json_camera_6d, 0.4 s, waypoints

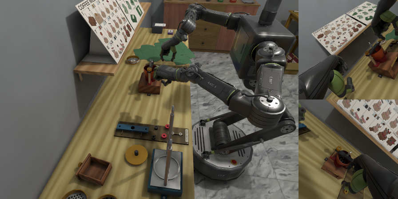R 111 -246 1109, 3 76 65, -99 -7 12, 24, tips 15 19 124, 15 74 125, 6 43 74, -10 40 66, -22 39 60. L 49 -99 933, -40 45 80, 70 72 -6, 12, tips 17 -27 106, 18 -66 108, 6 -44 74, -10 -40 66, -22 -39 60. Base. Camera 760, 0 -75 -66
{"right": {"position": [0.111, -0.246, 1.109], "rotation": [-0.132, 0.645, -0.753, -0.991, -0.066, 0.118], "gripper": 0.024, "thumb": [0.015, 0.019, 0.124], "index": [0.015, 0.074, 0.125], "middle": [0.006, 0.043, 0.074], "ring": [-0.010, 0.040, 0.066], "little": [-0.022, 0.039, 0.060]}, "left": {"position": [0.049, -0.099, 0.933], "rotation": [0.599, -0.530, 0.600, 0.696, 0.716, -0.061], "gripper": 0.012, "thumb": [0.017, -0.027, 0.106], "index": [0.018, -0.066, 0.108], "middle": [0.006, -0.044, 0.074], "ring": [-0.010, -0.040, 0.066], "little": [-0.022, -0.039, 0.060]}, "base": [0.000, 0.000, 0.000]}

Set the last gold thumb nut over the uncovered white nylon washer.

{"right": {"position": [0.133, -0.232, 1.252], "rotation": [0.117, 0.654, -0.747, -0.993, 0.081, -0.084], "gripper": 0.025, "thumb": [0.015, 0.019, 0.124], "index": [0.015, 0.074, 0.125], "middle": [0.006, 0.043, 0.074], "ring": [-0.010, 0.040, 0.066], "little": [-0.022, 0.039, 0.060]}, "left": {"position": [0.049, -0.099, 0.933], "rotation": [0.598, -0.530, 0.601, 0.696, 0.715, -0.062], "gripper": 0.013, "thumb": [0.017, -0.027, 0.106], "index": [0.018, -0.066, 0.108], "middle": [0.006, -0.044, 0.074], "ring": [-0.010, -0.041, 0.065], "little": [-0.021, -0.040, 0.060]}, "base": [0.000, 0.000, 0.000]}
